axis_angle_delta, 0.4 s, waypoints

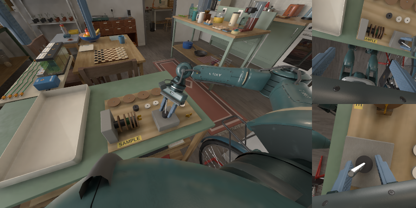R 396 -196 77, -17 42 -89, 93 37 0, 44. L 413 59 424, 0 0 -100, 0 -100 0, 110. Base. Head -22 46. Camera 104 -30 483, 64 -25 -73, -37 -93 0

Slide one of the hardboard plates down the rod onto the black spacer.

right position: 0.6 -0.4 10.5; rotation: -0.01 -0.02 -1.00 11.7
left position: 0.0 0.0 0.0
head: 0.0 -0.1
